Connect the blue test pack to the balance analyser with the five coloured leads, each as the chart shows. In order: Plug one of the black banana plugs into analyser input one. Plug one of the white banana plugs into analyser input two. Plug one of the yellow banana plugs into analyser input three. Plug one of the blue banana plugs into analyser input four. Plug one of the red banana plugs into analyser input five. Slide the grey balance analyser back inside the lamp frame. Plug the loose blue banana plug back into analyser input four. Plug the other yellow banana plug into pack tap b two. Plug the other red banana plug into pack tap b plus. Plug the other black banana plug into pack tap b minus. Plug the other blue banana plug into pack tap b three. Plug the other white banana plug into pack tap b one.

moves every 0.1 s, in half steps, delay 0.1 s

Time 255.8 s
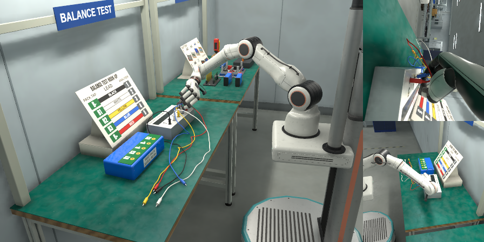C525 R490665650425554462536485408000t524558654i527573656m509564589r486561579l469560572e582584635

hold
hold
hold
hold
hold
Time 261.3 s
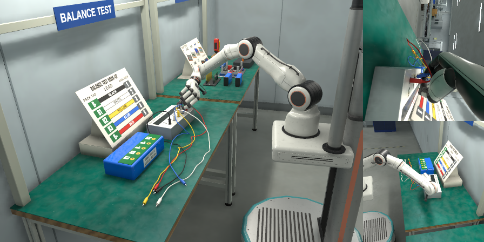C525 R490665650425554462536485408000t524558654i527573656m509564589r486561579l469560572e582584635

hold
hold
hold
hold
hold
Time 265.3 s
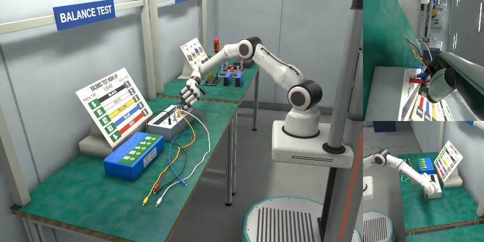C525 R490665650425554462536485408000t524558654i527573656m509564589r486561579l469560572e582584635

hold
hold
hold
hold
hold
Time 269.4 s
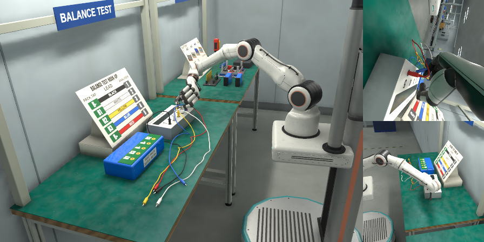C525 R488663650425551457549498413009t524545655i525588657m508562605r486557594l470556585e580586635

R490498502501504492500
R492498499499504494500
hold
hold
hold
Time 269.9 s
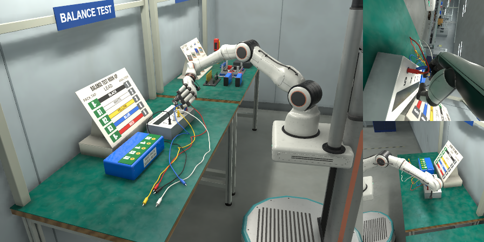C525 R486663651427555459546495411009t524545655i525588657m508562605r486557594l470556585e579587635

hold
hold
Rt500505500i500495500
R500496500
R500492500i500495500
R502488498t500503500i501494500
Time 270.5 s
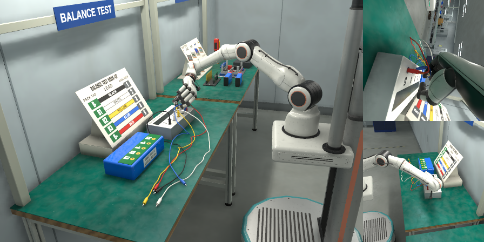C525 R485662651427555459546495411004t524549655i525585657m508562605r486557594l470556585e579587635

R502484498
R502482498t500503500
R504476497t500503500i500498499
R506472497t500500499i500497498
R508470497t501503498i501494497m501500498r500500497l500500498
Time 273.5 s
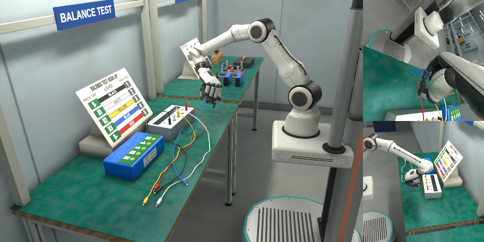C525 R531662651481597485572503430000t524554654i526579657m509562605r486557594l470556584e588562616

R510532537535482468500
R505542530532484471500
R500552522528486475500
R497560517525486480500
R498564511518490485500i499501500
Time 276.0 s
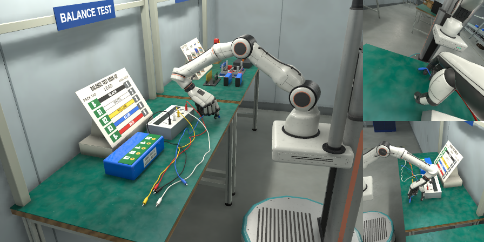C525 R531684665513597519584500446045t521520675i521611675m509562605r486557594l470556584e571578616

R497494505t501503499
R497496505t500502499
R497498505
R497498505
R497498505
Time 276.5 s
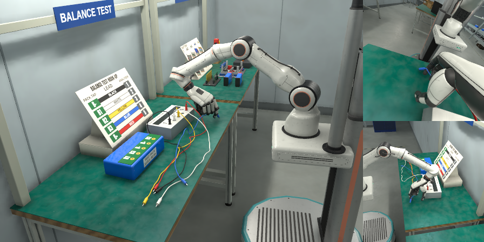C525 R530683667513597519584500446043t521523674i521611675m509562605r486557594l470556584e570580617

R497498505t499500500
R497500505
R497500505
R497498505
hold
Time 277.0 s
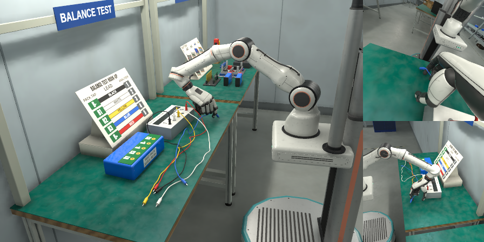C525 R529683668513597519584500446043t520523674i521611675m509562605r486557594l470556584e569582618

R500498502
hold
hold
hold
hold
R503498495500500498500
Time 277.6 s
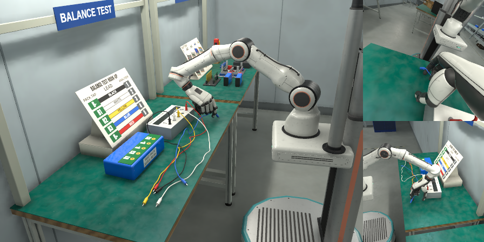C525 R529683668513597519584500446043t520523674i521611675m509562605r486557594l470556584e569582618

R505498493497500494500
R507496491495500493500
R509494491494500491500
R510492486494500489500
R510492486494500489500
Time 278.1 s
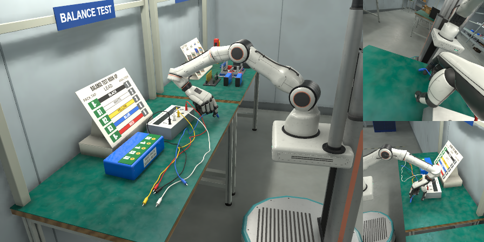C525 R531682666520597515584491446043t520523674i521611675m509562605r486557594l470556584e568584618

R510490486492500489500
R512490488492500489500
R508490489494502489500
R507492491497502492500t501500500
R505496493
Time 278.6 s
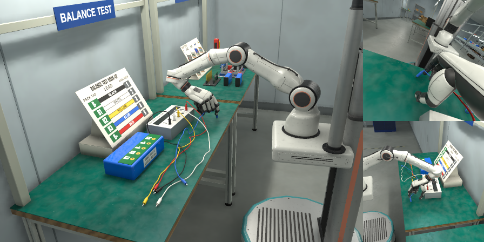C525 R533679662528596509582481446043t521523674i521611675m509562605r486557594l470556584e566587619

R504498497500500498500
hold
hold
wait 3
R504498499
R504498501
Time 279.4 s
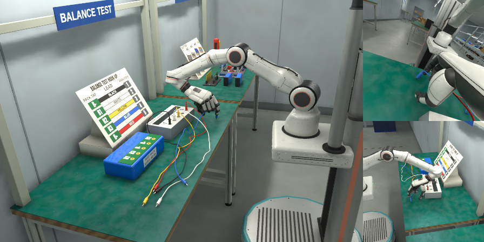C525 R533679662529595509582480446043t521523674i521611675m509562605r486557594l470556584e566588619

hold
R502498500
hold
hold
R504492510502508502500
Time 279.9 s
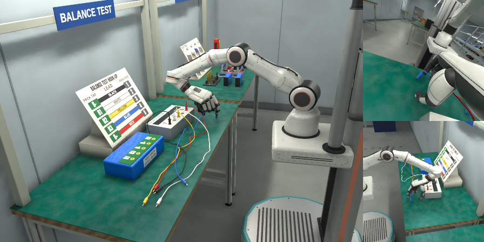C525 R533679662529595509582480446043t521523674i521611675m509562605r486557594l470556584e566588619

R507488521505516505500
R514486534508526509500
R519488542510534511500
R521490545512538510500
R521492543512538510500
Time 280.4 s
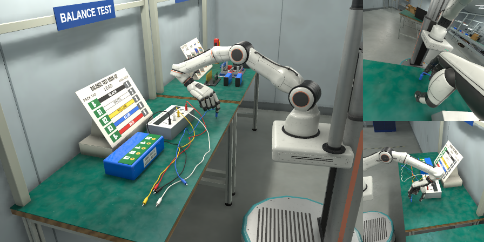C525 R537677672525596509566490426043t521523674i521611675m509562605r486557594l470556584e571587626

R518498534510534511500
R507504521508526511500
R493508505505516507500
R479510497505508503500
R472516492502504502500
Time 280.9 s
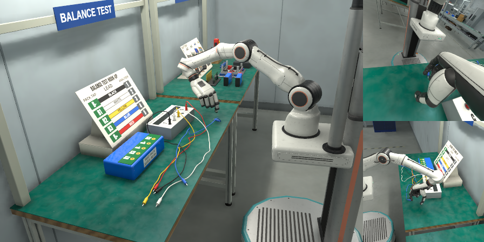C525 R536679677521597511549499413043t521523674i521611675m509562605r486557594l470556584e575587630

R472520490
R476522492
R480520491500498502500
R489514494
R495510495
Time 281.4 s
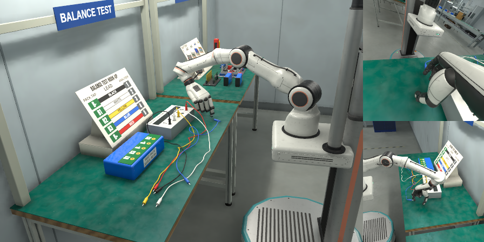C525 R530684675521597511549499413043t521523674i521611675m509562605r486557594l470556584e571593630

R501504494
R506500489
R509498482
R513498478
R514496475
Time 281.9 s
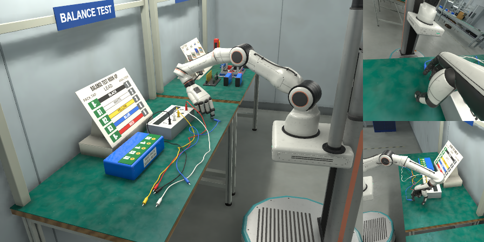C525 R531685672520597511549500413043t521523674i521611675m509562605r486557594l470556584e572589628

R516494473
R514488475
R511482482
R506476489
R503470493
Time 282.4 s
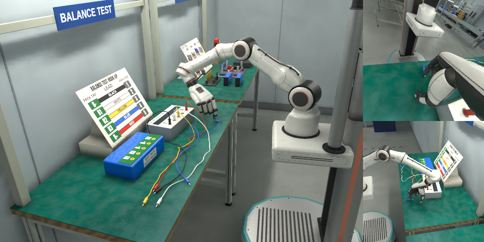C525 R534682666520597511549500413043t521523674i521611675m509562605r486557594l470556584e574582625

R503470495
R504474497
R502486500
hold
hold
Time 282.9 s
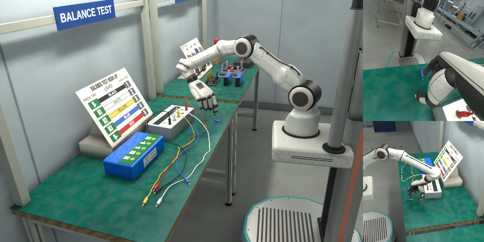C525 R534677666520597511549500413043t521523674i521611675m509562605r486557594l470556584e575580624

hold
hold
R513492494500488500500t500501497i500495490
R527484492500474500500t501506490i503490481
R533478489502464502500t502509481i503490483
R535478488502460500500t502509484i502490491
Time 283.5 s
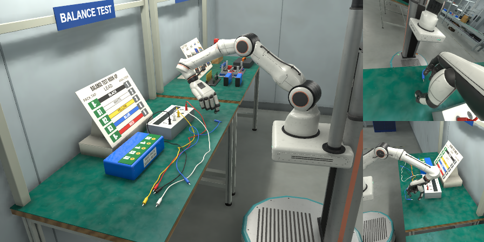C525 R538675665518597513559500420033t522528667i523602661m509562605r486557594l470556584e578573620

R534480486502456500500t501510491i501490498
R534484484500454498500t501509498i501489500
R532486483502448498500i501495500
R529490481502444498500i500496500
R525492478502444498500i500498500
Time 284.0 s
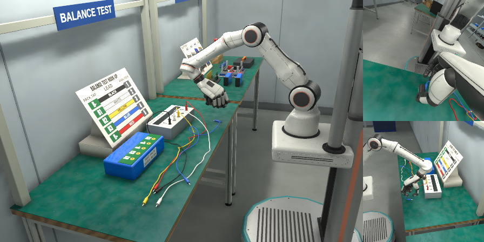C525 R546671662509597521589502454013t524541655i525589656m509562605r486557594l470556584e585560608

R521496478500444498500t500501500
R519498481500442498500t500503500
R518502485502442498500t499500500
R514504488502444498500t500502499i501496499m500500499r500500499l501500499
R511508490502444498500t500502500i500499500m500500501r499500500l501500500
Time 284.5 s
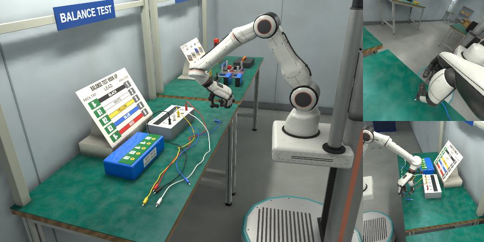C525 R550672657498597524600501506010t524543655i525588657m509562605r486557594l470556584e595550596

R509510491500442498500t500503499i500498499m499500500r500500499
R504512489500444498500t500505498i500496498m500500497r500501497l500500498
R500514488500448498500t500501500i500501500m500500501r500500501l500500501
R497518484500450500500t500500501r500500501l500500501
R499516482500456500500m500500502
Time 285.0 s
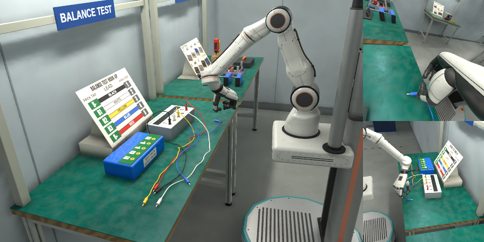C525 R550676654487597520583499555005t524547653i525585656m509561604r486557593l470555584e604545589

R499514480498460500500
R498514478498464500500
R500514478498470500500
R502508486498484500500
hold
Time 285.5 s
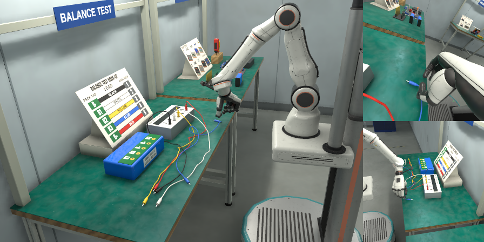C525 R549680648482597514560500580007t524546654i525587656m509561605r486557594l470556585e610542585

hold
hold
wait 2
R500500502
hold
hold
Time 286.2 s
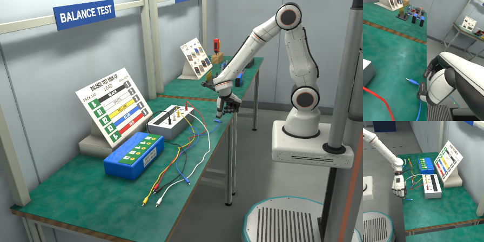C525 R549680648482597513560500580007t524547654i525587656m509561605r486557594l470556585e610542586

R500498500
hold
R498502502
R491516508
R482532513
R480542513
R487542510500498500500
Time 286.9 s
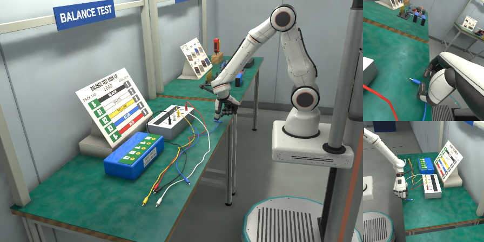C525 R546686651482598513560500580007t524547654i525587656m509561605r486557594l470556585e602545589

R495532505
R500522502
R502510500
hold
hold
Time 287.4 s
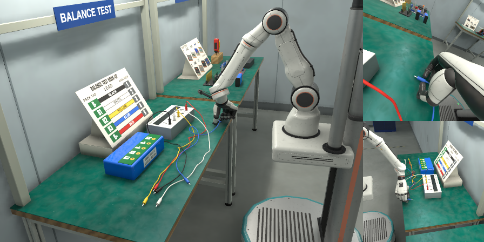C525 R545691651482597513559500581006t525547654i525587656m509561605r486557594l470556585e598547591

R502502500t500505501i500496501
hold
Ri500496501
R502500500t500503500i501495500
Ri501495500
Rt499503500i500495500
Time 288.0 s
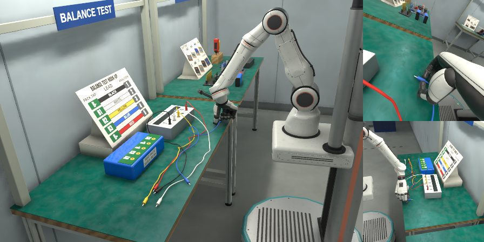C525 R545691652482597513559500581000t525552655i526581657m509561605r486557594l470556585e598547591

Rt500500499i500498499
Rt501504497i501495497m500500497r500500496l501500497
Rt501508495i502492494m500499495
Rt501509496i502492495r500500496l501501496
Rt501510496i501491496m500500495r500500496l501501496
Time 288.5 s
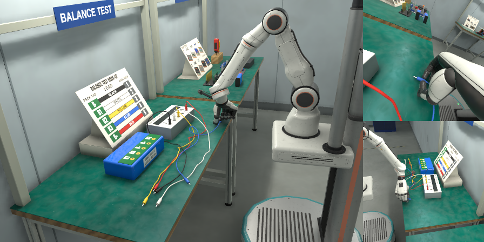C525 R545691652482597513559500581000t525553653i527579655m509561601r486557590l470556582e598547591

Rm500500495r500500496
R502500500r500501496l501501497
Rm500500496r500501496l500501497
Rm500500496r500501496l500501497
Rm500500496r499501496l500501497
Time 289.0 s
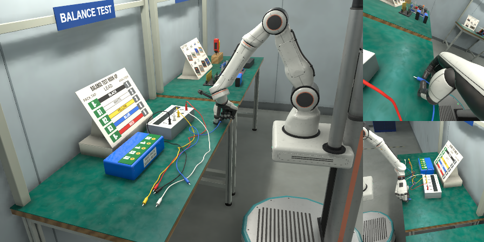C525 R545691652482597513559500581000t525553654i526579656m509561595r486558584l470558576e598547591

Rm500501497r499501497l500501497
hold
Rm500502498r500502498l500501498
hold
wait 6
R500484500t502512495i503488494m500501499r499501499
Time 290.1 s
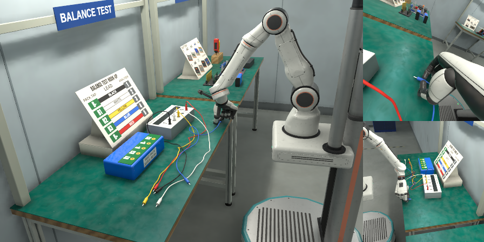C525 R545691651482597513559500581000t525553654i526579656m509563590r486560580l469559572e598547591

R500464502500502500500t502513494
R503446506500504498500t502514494i502487493
R508436509498510498500
R515440516493518497500
R521448519489526494500
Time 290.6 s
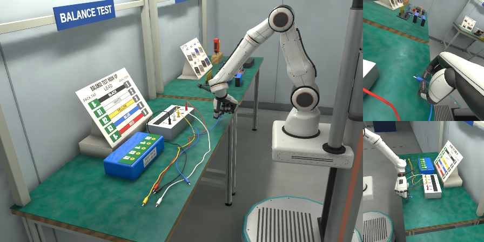C525 R546679653483598513564501577000t525554654i526579656m509564589r485561579l469560572e607544588

R525458514483532493500
R521462507477536496500
R516464499469536497500
R509462491464536500500
R497462482460538504500
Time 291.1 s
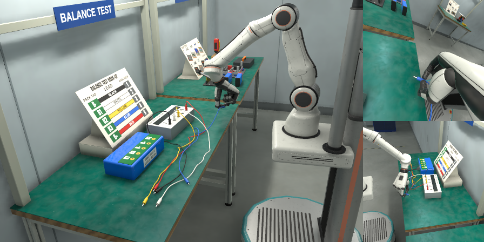C525 R552668654489599496584512553000t525554654i526579656m509564589r485561579l469560572e608544592

R488464476457536507500
R477466471455534509500
R469466471456534513500
R461468470454536514500
R457470472454536514500
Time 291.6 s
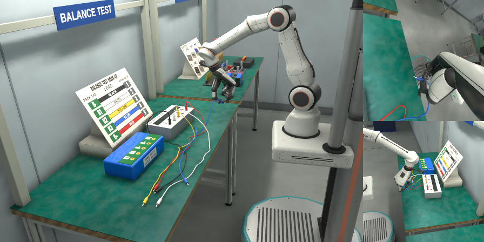C525 R545658645473590465593533513000t525554654i526579656m509564589r485561579l469560572e605547600

R452474479454536514500
R451476484454536514500
R451480488455536511500
R450482494457538509500
R447484500457538507500
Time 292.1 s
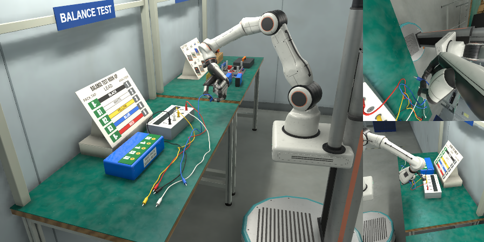C525 R530650639450567445586538467000t525554654i526579656m509564589r485561579l469560572e599554613

R444484507455538509500
R440482516455538509500
R437482522457536509500
R433486525461534508500
R431492525463532508500
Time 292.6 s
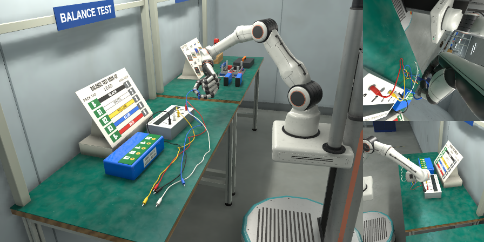C525 R512644642428541444567521429000t525554654i526579656m509564589r485561579l469560572e594566627

R431500523469528507500
R431506521472526504500
R442506515476522504500
R457506511482518503500
R477504506490512504500
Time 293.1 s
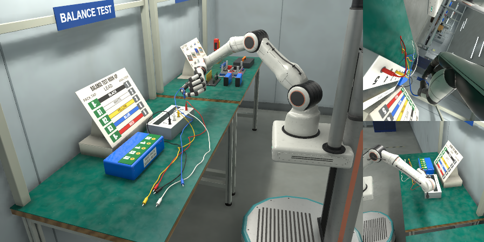C525 R494643648416525452550501413000t525554654i526579656m509564589r485561579l469560572e587578634

hold
hold
hold
hold
hold
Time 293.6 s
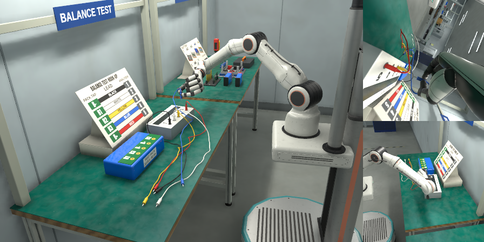C525 R492644649414522455546500411000t525554654i526579656m509564589r485561579l469560572e587578634

hold
hold
hold
R501498496
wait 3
R502518500498500500500
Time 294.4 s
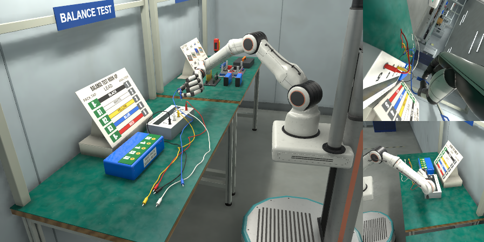C525 R492644649414523455546500411000t525554654i526579656m509564589r485561579l469560572e587578634

R502538502494500499500
R502552502492500499500
R504552501494500501500
R504550499496500501500
R502540500
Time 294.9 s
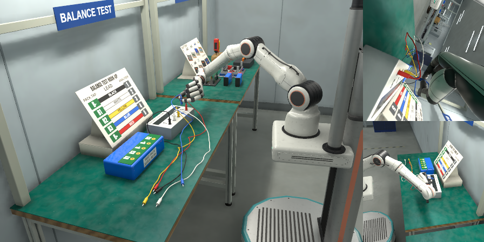C525 R492655649414520453547495412000t525554654i526579656m509564589r485561579l469560572e585587639

R502530498
R502520498
R502510498
hold
hold
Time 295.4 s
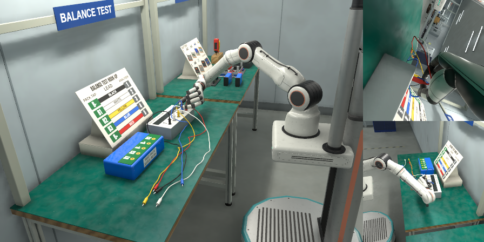C525 R492662649414520453547495412000t525554654i526579656m509564589r485561579l469560572e584590640

hold
R502498500500502500500
hold
R502500500
R502502500
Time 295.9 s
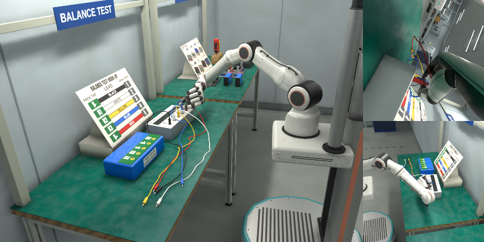C525 R492662650413520454546494411000t525554654i526579656m509564589r485561579l469560572e584589640

R502504500
R502504498
R502506498
R502506498
hold
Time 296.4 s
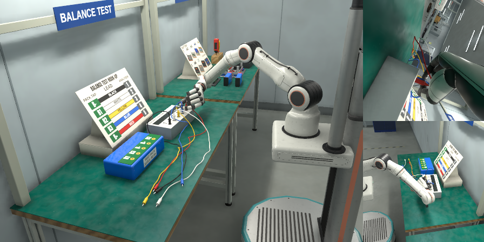C525 R492664650413520454546495411000t524554654i526579656m509564589r485561579l469560572e584590640

R502502498i503486492
hold
hold
R500504498t502515493i503485492
R500508500t503516492i503484491
R502510500i502483491
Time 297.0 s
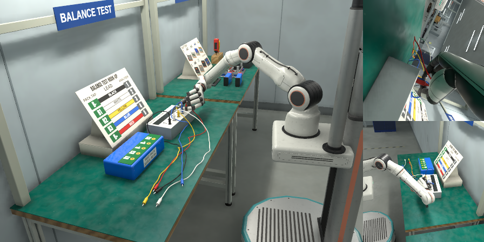C525 R492664650413520454546494411000t524554654i529579656m509564589r485561579l469560572e583591640

R502510500t502517491
R500512502
R500510502
R500512500
R498514500
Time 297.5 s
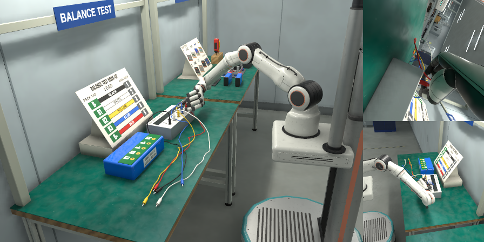C525 R492666650413520454546494411000t521555654i526579657m509564589r485561579l469560572e583592641

R500514498
R501516496
R501516494
R501516494
R499516496
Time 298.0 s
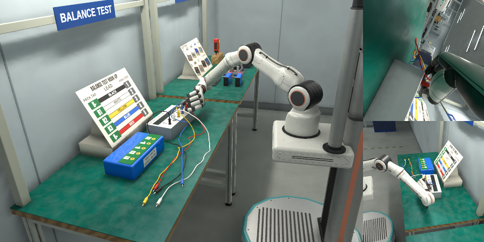C525 R492667650413521455545495411000t521555654i526579657m509564589r485561579l469560572e583592641

R498512498
hold
hold
R501502496t505515493i503484491m500499502r500500501l501499501
R503496495t504506496i501493495m500498507r500498506l501500504
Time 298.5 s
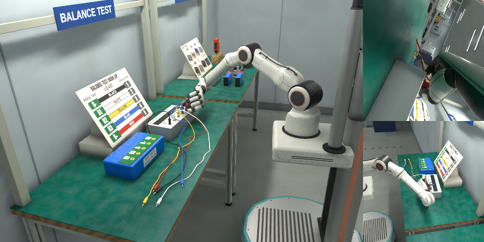C525 R492668650413521455545495411000t521555654i526579657m509564589r485561579l469560572e583592641

R501494496t504496500i500504499m500497509r500497512l501499507
R499492496t503492501i499508500m500499510r500499508l501498507
Rt503492501i499509500m500500508r500499504
R502494498t501494501m499500506r500500503l500499502
R504484501t500498500i500501500m499500504r500499504l500500502
